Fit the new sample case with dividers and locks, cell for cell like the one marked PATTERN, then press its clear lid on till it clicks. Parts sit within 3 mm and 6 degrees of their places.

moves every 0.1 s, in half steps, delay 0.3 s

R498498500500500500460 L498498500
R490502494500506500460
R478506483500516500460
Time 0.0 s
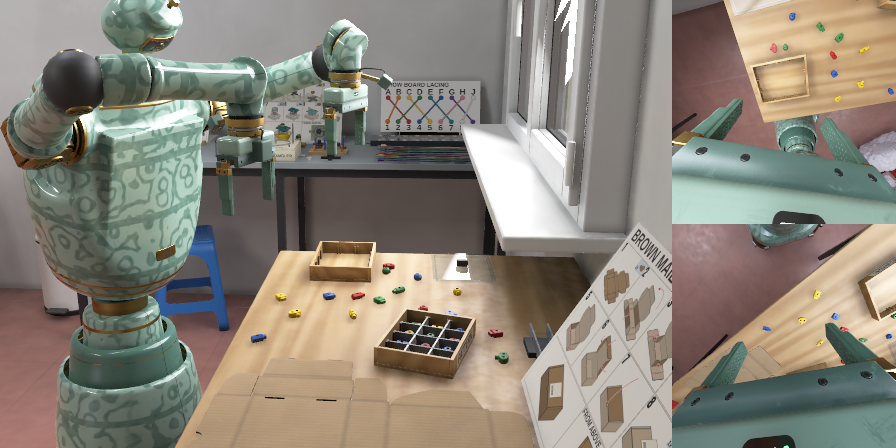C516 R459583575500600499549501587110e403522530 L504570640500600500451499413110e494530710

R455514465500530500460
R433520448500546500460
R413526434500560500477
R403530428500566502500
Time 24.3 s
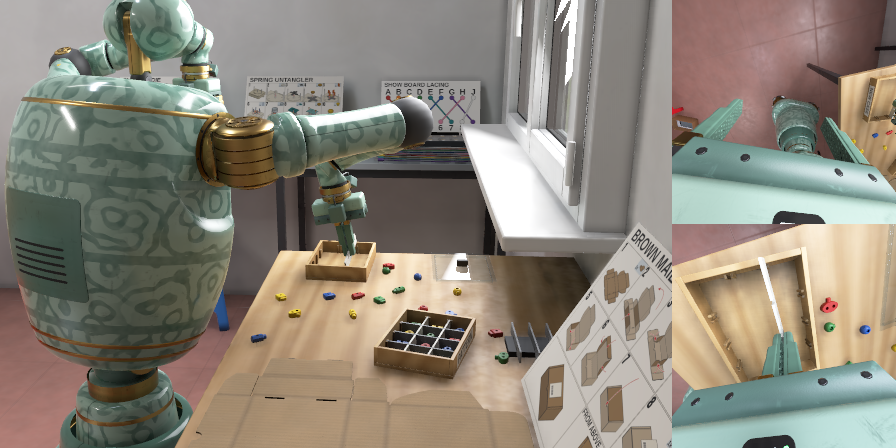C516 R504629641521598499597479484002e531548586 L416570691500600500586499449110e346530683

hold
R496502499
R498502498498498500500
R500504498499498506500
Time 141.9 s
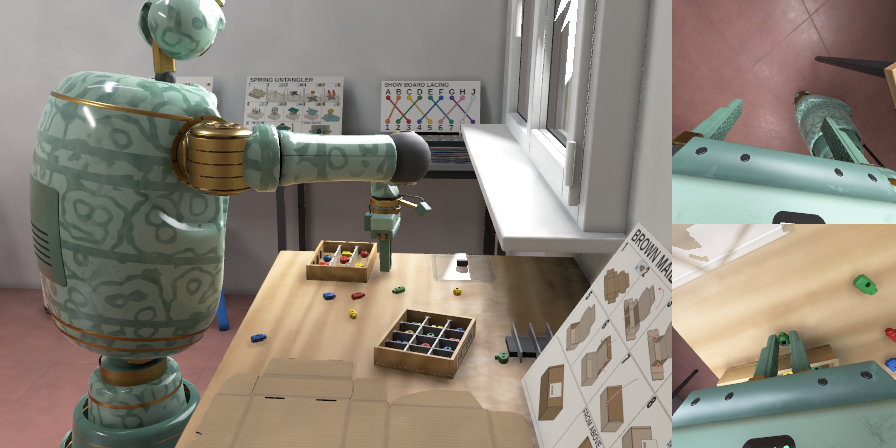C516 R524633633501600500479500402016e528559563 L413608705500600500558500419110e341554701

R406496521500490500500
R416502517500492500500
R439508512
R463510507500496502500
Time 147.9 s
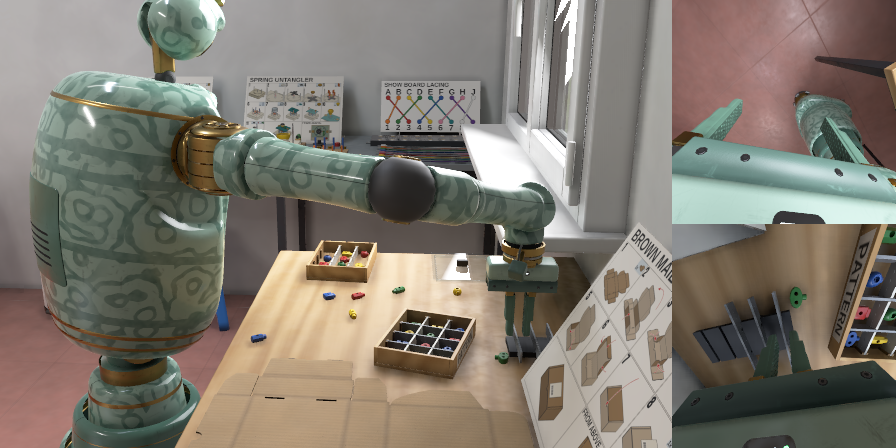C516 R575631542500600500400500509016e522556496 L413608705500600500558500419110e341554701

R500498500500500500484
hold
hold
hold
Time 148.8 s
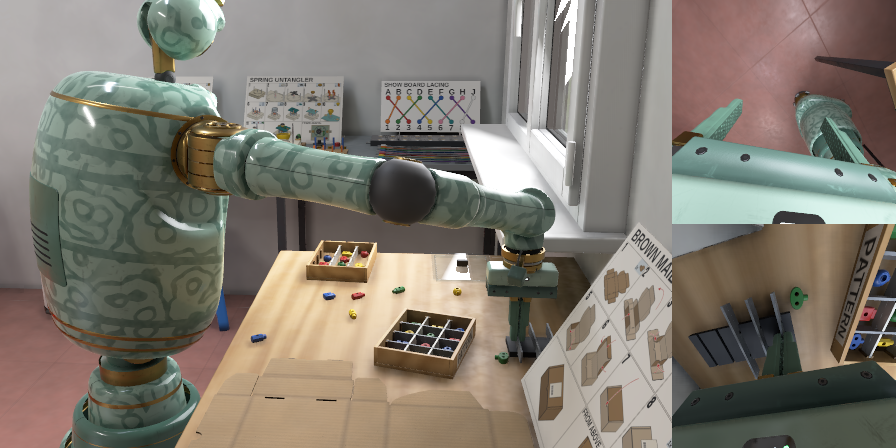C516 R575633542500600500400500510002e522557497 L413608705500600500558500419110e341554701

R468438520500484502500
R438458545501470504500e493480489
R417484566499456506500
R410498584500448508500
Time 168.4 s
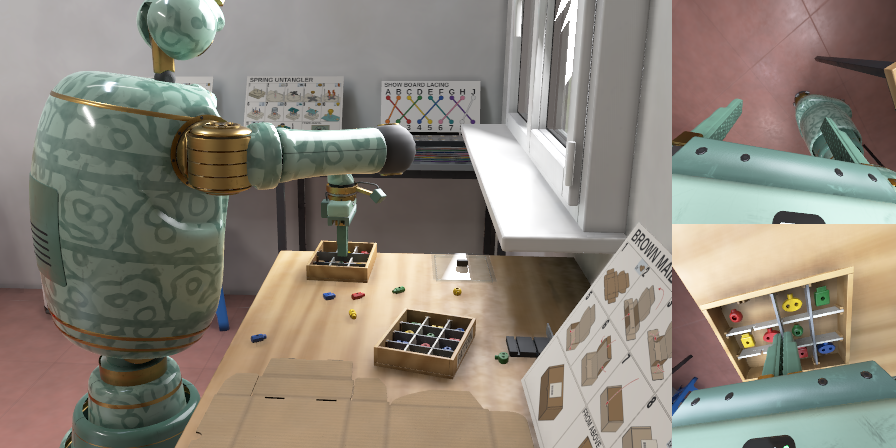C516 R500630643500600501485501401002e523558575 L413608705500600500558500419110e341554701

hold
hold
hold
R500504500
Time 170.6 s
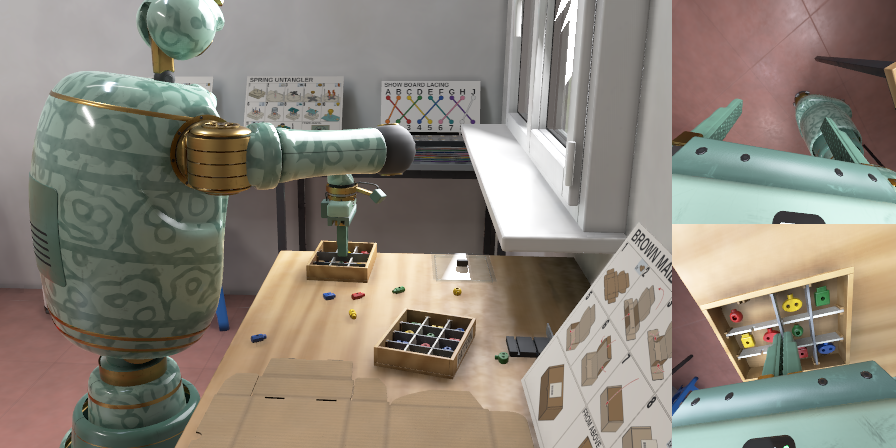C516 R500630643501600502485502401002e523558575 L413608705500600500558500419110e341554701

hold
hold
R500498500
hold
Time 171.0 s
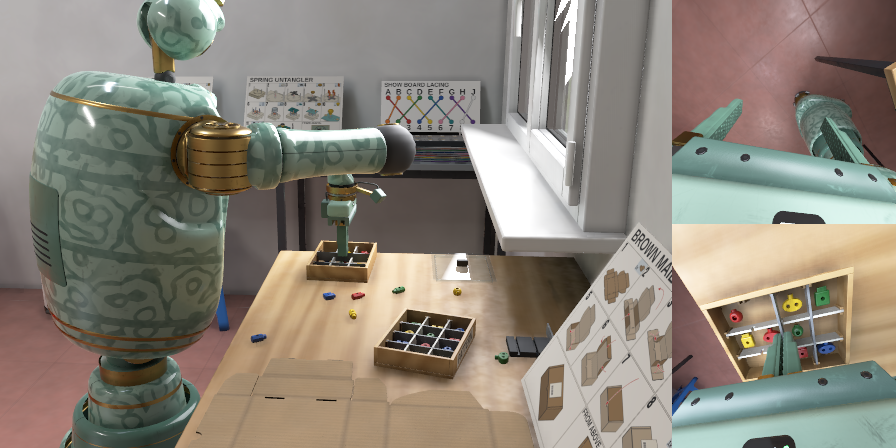C516 R500630643501600501485501401002e523558575 L413608705500600500558500419110e341554701

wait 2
R500500500
hold
R498502500
hold
R500502500
hold
R502502500
R502504500
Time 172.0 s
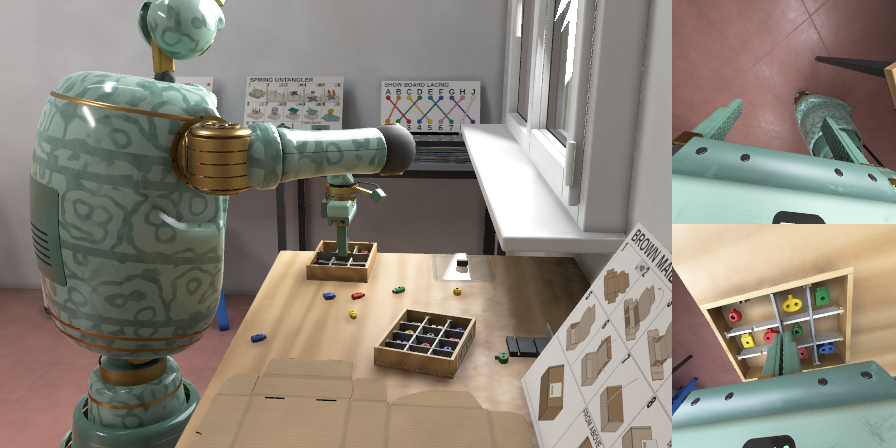C516 R500630643501600501485501401002e523558575 L413608705500600500558500419110e341554701

R502506500
R500508500
hold
R500500500
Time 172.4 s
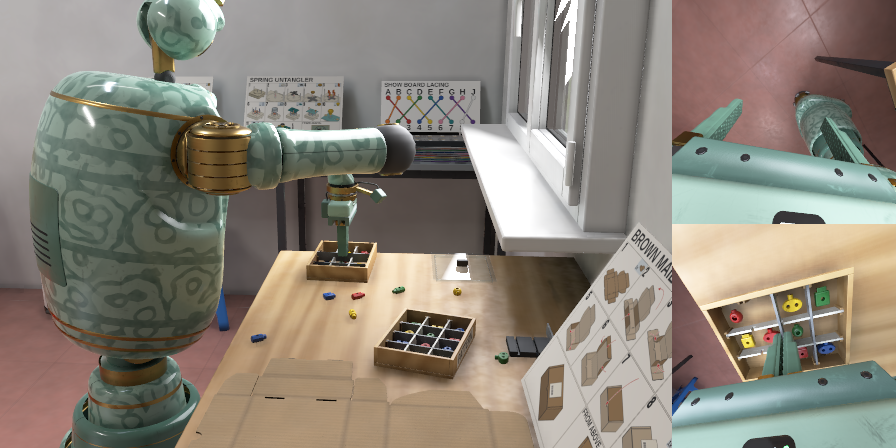C516 R500630643500600501485501401002e523558575 L413608705500600500558500419110e341554701

R502500500
hold
hold
hold
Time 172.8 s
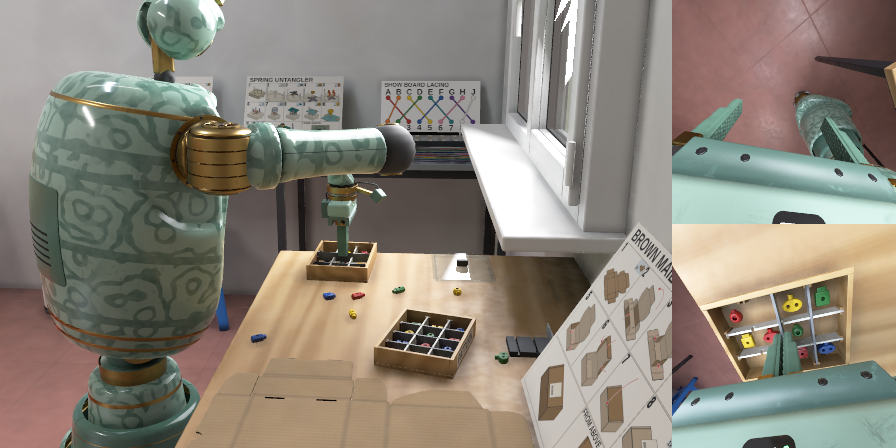C516 R500630643501600501485501401002e523558575 L413608705500600500558500419110e341554701

hold
hold
R502500500
R502498500
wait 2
R500500498
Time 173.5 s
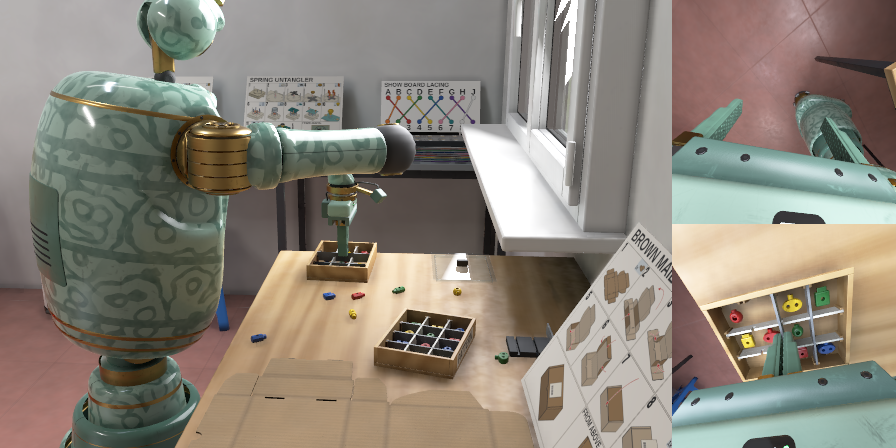C516 R500630643500600501485501401002e523558575 L413608705500600500558500419110e341554701

R500502498
hold
R502502500
hold
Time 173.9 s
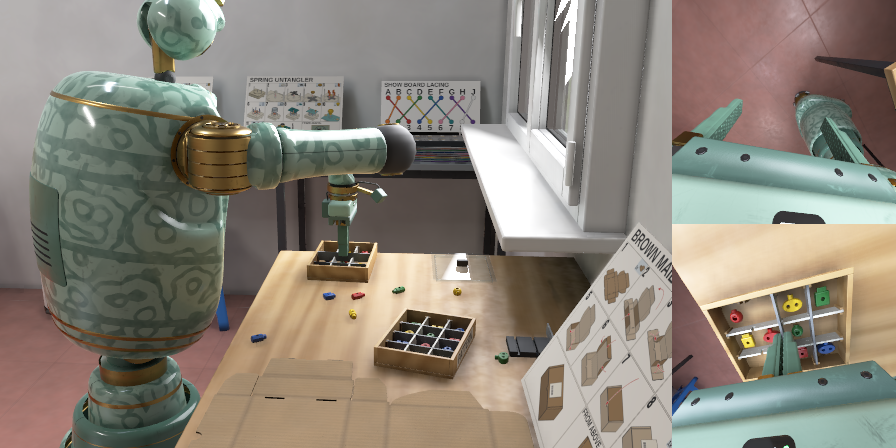C516 R501630643500600501485502401002e523558575 L413608705500600500558500419110e341554701

R500504500
hold
R498504500
R498506500
R500508498
hold
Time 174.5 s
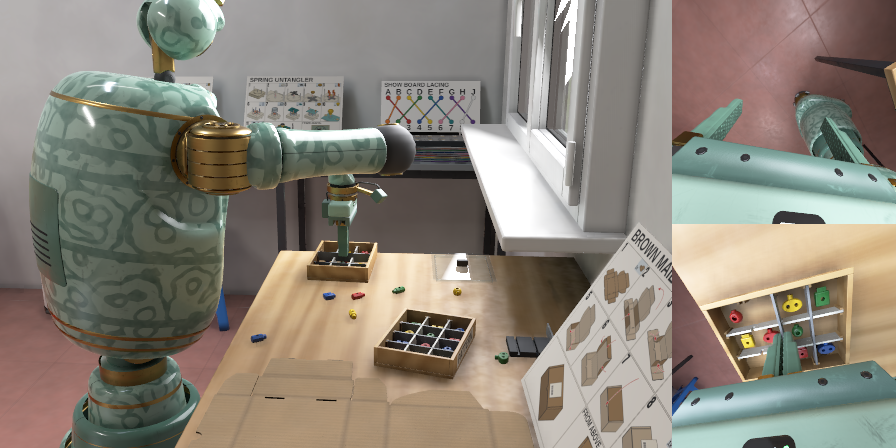C516 R501630643500600501485502401002e523558575 L413608705500600500558500419110e341554701

R500510498
R500500500
R498500500
hold
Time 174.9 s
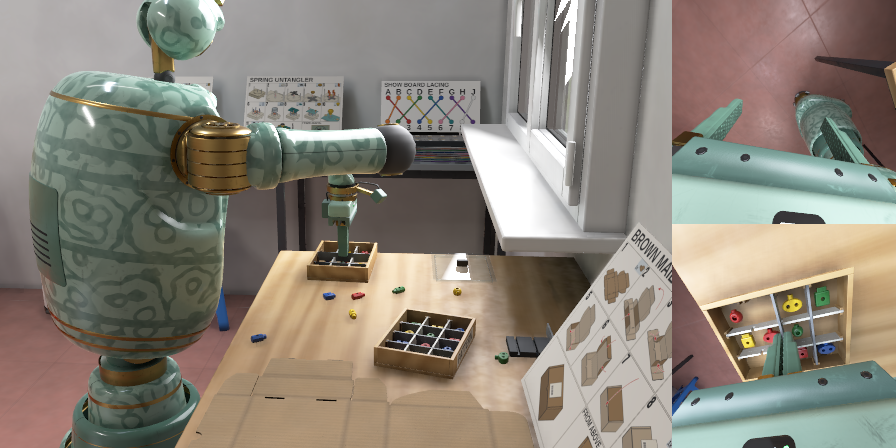C516 R501630643501600502485502401002e523558575 L413608705500600500558500419110e341554701

hold
hold
hold
R498502498
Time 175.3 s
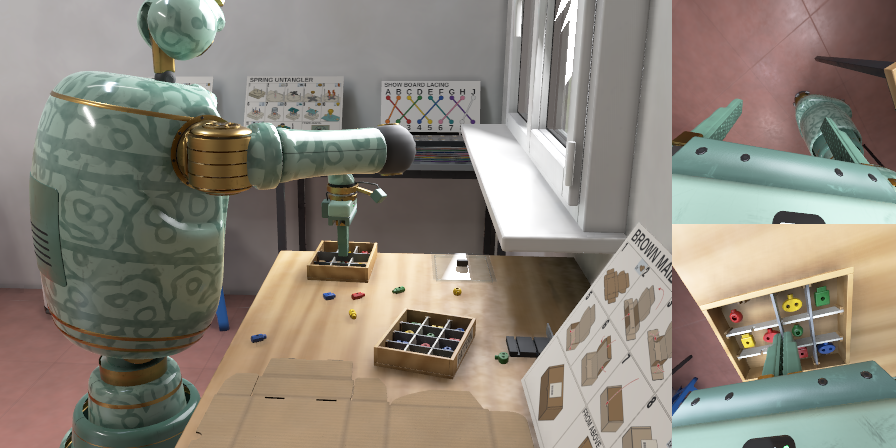C516 R501630643501600501485501401002e523558575 L413608705500600500558500419110e341554701

hold
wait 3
R498500500500502502500
R498496500
R498490500500500502500
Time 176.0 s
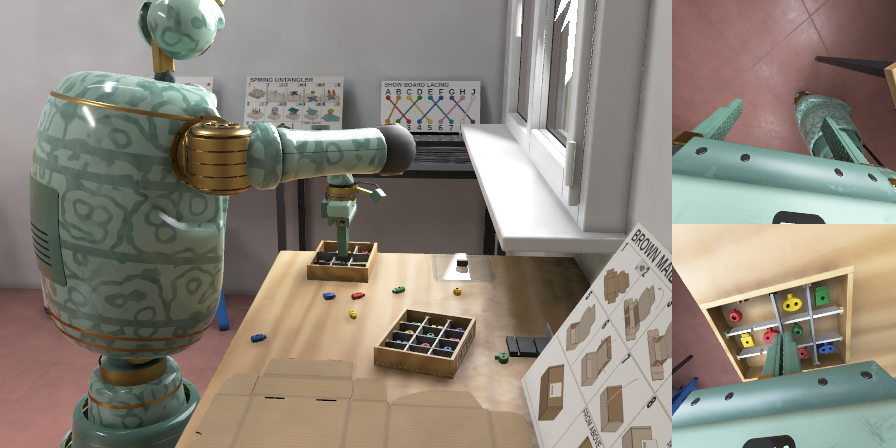C516 R500630643501600502485502401002e523558575 L413608705500600500558500419110e341554701

R500482500
R500478498
R500478498
R500484500496496501500
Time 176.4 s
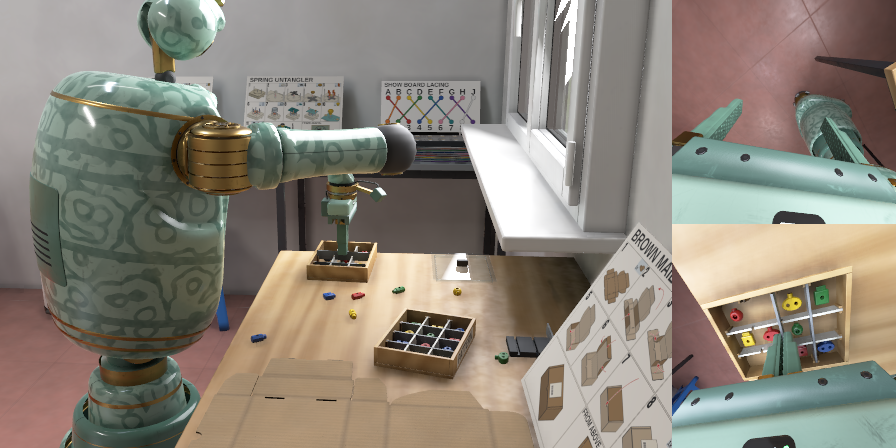C516 R500628643500600502484502401002e523558575 L413608705500600500558500419110e341554701

R500488502492490502500
R498492502488484501500
R498496500484478502500
R500500500482476500500
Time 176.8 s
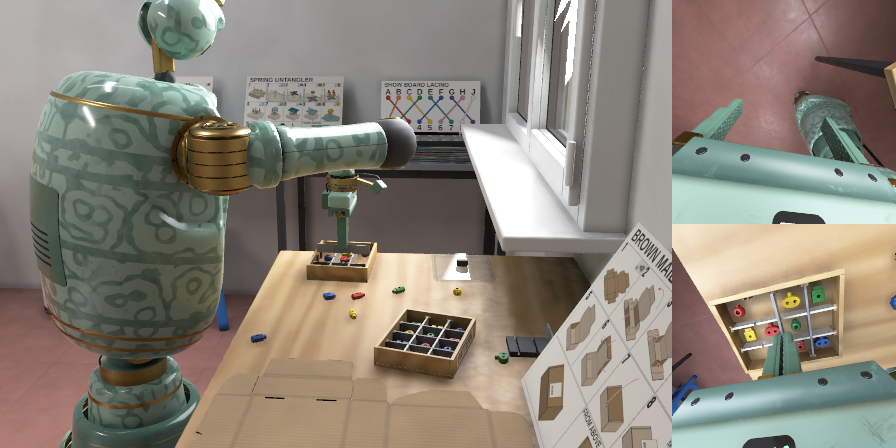C516 R500625643499600500486500401002e523555575 L413608705500600500558500419110e341554701

R500500502482478500500
R500498502484480500500
R500498502487484499500
R500498500493490497500
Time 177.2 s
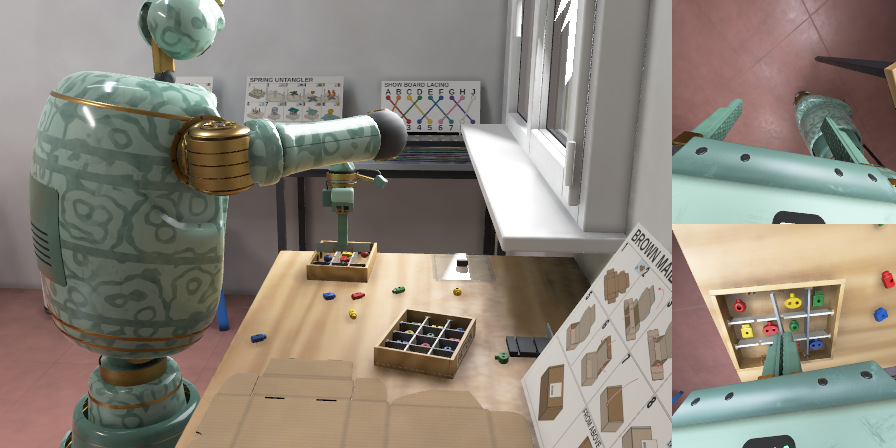C516 R500624644500599488502488401002e519552581 L413608705500600500558500419110e341554701

hold
hold
hold
hold
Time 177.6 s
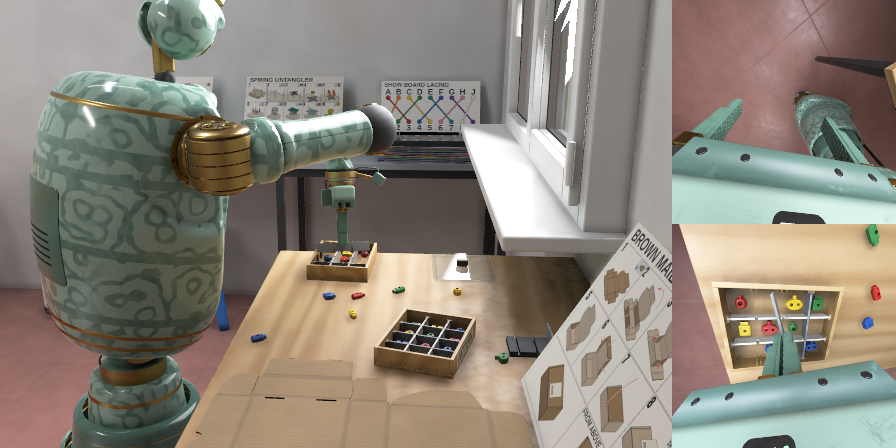C516 R500624644502598480512480403002e515551587 L413608705500600500558500419110e341554701

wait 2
R500502498
R500506498
R498508498
R498508498
R500508498500508500500
R500506498500522500500
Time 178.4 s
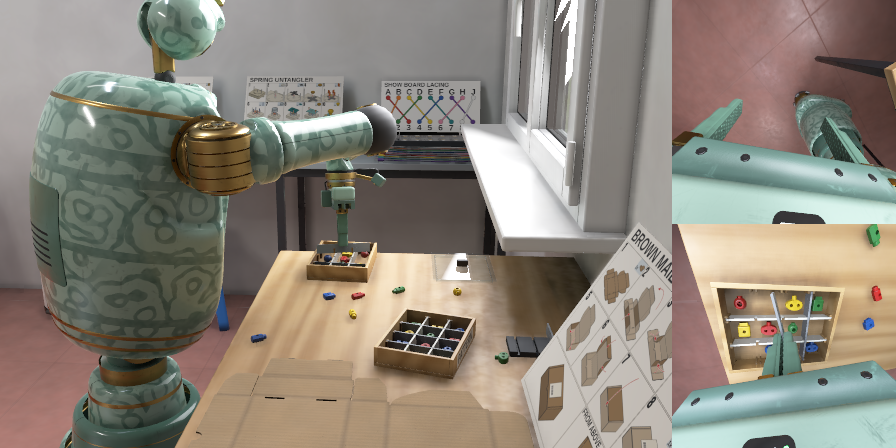C516 R500625644502598480511480403002e515551586 L413608705500600500558500419110e341554701

R500502498500534500500
R502500498500538500500
R502502498500530500500
hold
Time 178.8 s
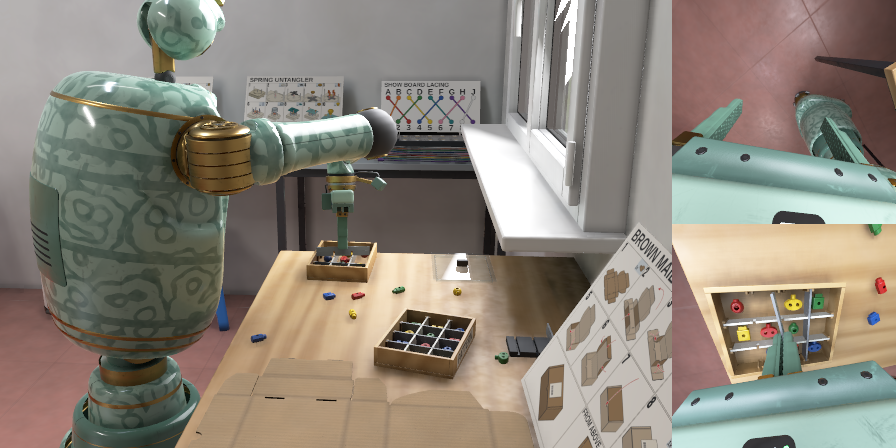C516 R500627644500598480501480402002e515552586 L413608705500600500558500419110e341554701

R498504500
R498506500500500500500
hold
R500504500
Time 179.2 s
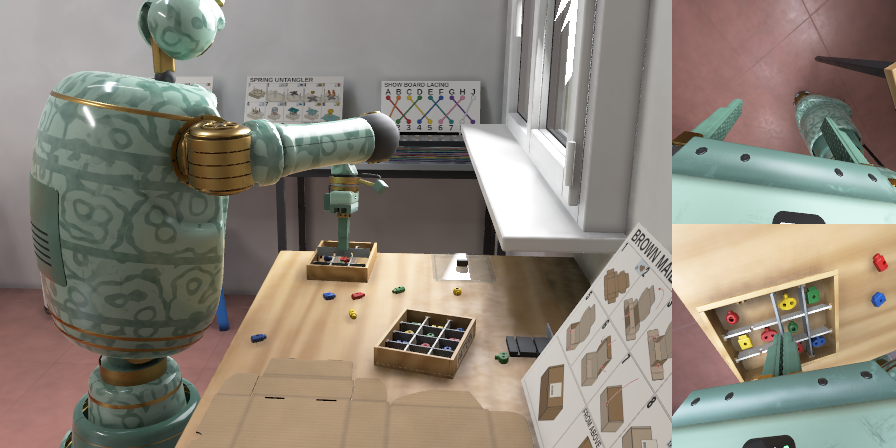C516 R500627644497598480485480403002e516554585 L413608705500600500558500419110e341554701

R500504502
R501504504
R501504504
R501504504
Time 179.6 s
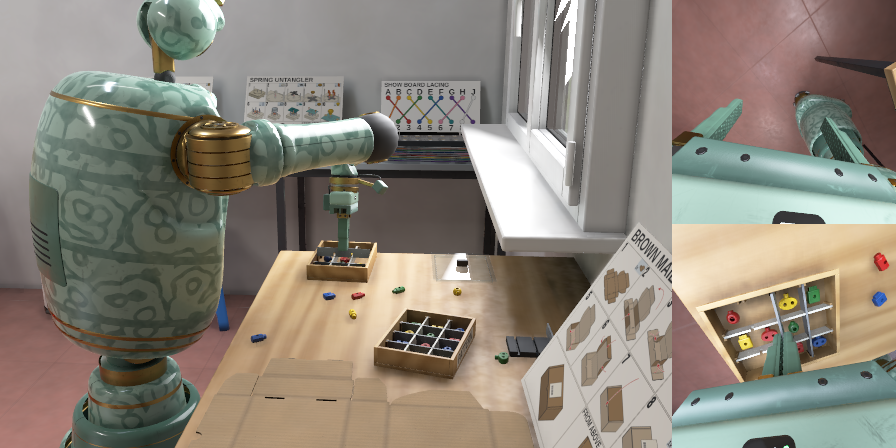C516 R500627644497598480484480403002e516554586 L413608705500600500558500419110e341554701

hold
R498500500
R500502498506500499500
R499502496514500499500
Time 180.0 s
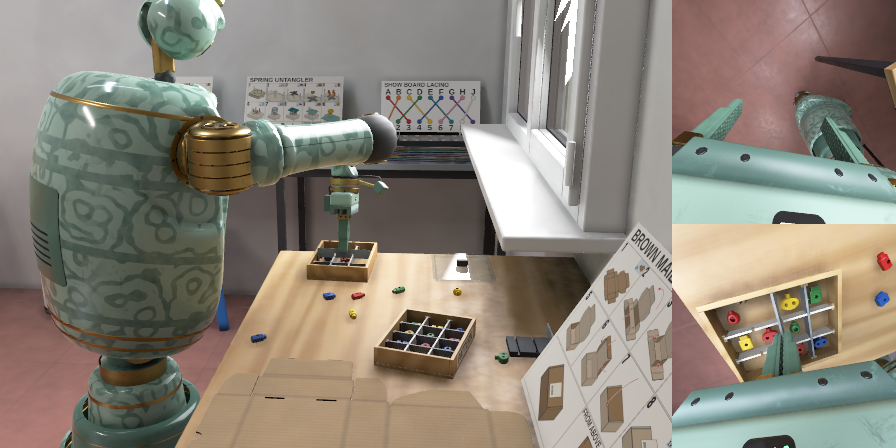C516 R501628644497598480485479403002e515555586 L413608705500600500558500419110e341554701

R499502494522500497500
R498502492526500496500
R499502494524500497500
R499506496
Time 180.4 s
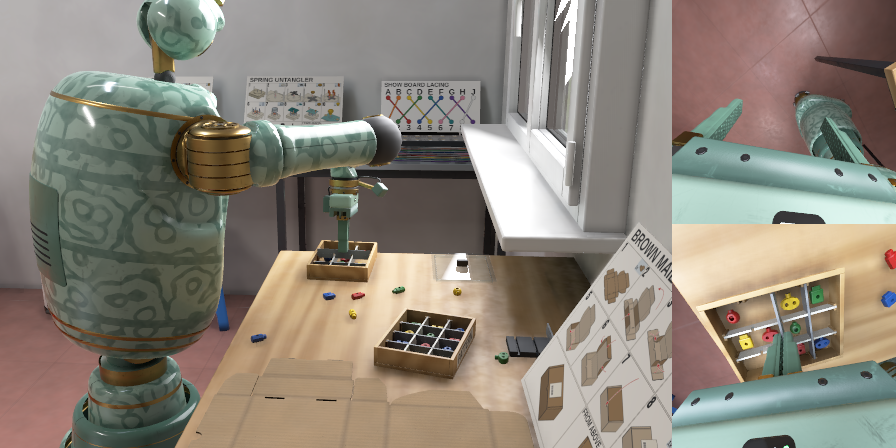C516 R500628644498599487484487402002e517555584 L413608705500600500558500419110e341554701

R500508498504500499500
R498506498
hold
R498500498
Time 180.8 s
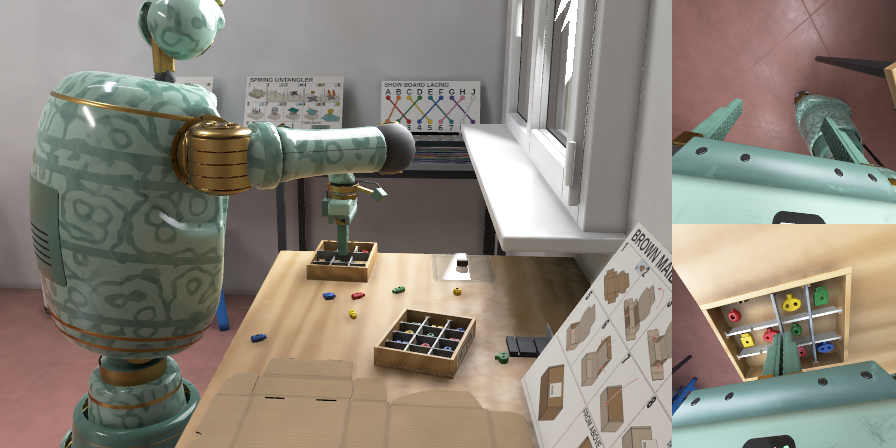C516 R500629643499600501484500401002e522557576 L413608705500600500558500419110e341554701

hold
hold
R500500498
R502502498
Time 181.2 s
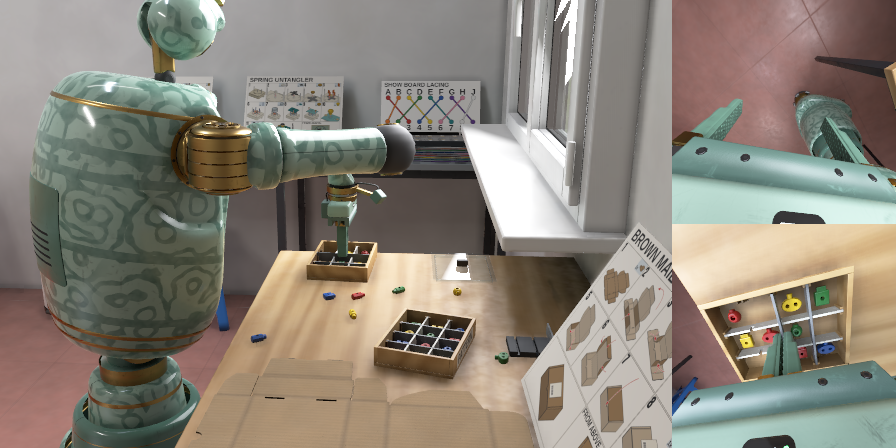C516 R500630643500600501484501401002e523558576 L413608705500600500558500419110e341554701

hold
R500502498
R498504500
hold
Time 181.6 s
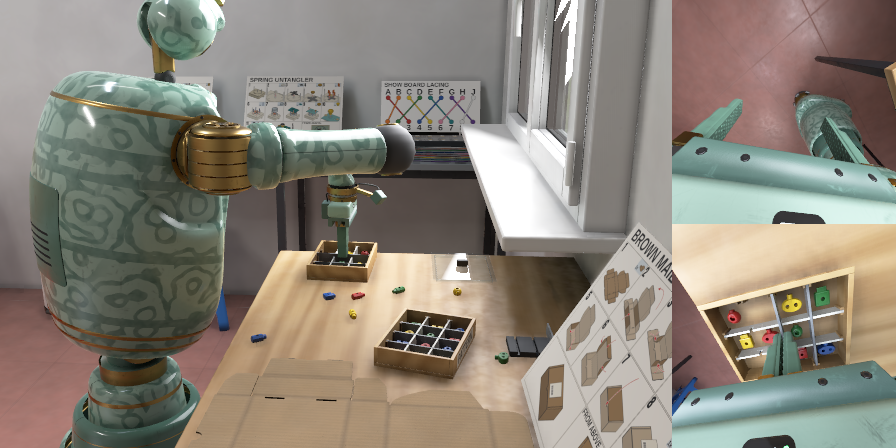C516 R500630643500600501484501401002e523558575 L413608705500600500558500419110e341554701

hold
hold
R500504498
R500508498
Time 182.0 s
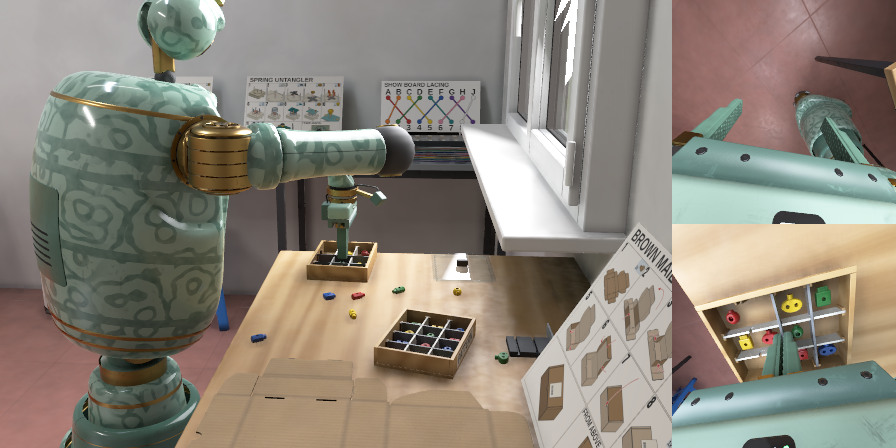C516 R500631643500600501484501401002e522558576 L413608705500600500558500419110e341554701

hold
R500502500500500500510
hold
hold
